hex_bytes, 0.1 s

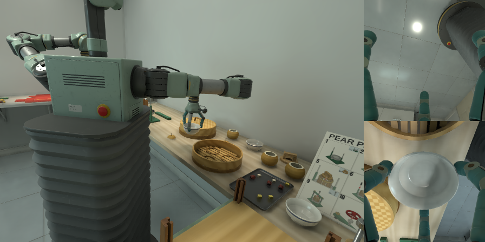R 77 346 989, 0 100 1, -97 0 -22, 97, tips 0 -58 147, 48 27 147, -49 28 146. L -544 140 1063, 0 100 0, 99 0 -15, 142, tips 0 82 147, 71 -41 147, -71 -41 147. Base. Camera 490, 2 30 95, 100 -5 0

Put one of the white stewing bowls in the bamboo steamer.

8E373480F7FB7FF70B6F380080E8007EC7F48008167F48008008047FF800800800000800800800800800800800800800800800800
